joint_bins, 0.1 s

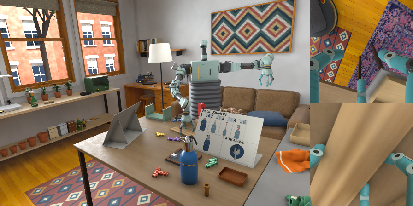R joints 66 20 -85 46 -128 86 48, 601 -213 15, -1 0 -100, -70 71 1, 93, tips 0 -72 145, 39 28 147, -34 28 146. L joints 94 103 -77 117 -134 136 72, 241 548 321, -1 0 -100, -31 95 1, 68, tips 0 42 147, 37 -21 147, -37 -21 146. Torso joints 413. Base. Camera 2209 -264 705, -96 -12 -26, -11 99 -7

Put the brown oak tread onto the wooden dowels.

128 128 128 128 128 128 128 140 128 128 128 123 130 127 133 131 128 128 128 128 128 128 128 128 122 128 128 128 128 128 128 128 128 128 128 128 128 128
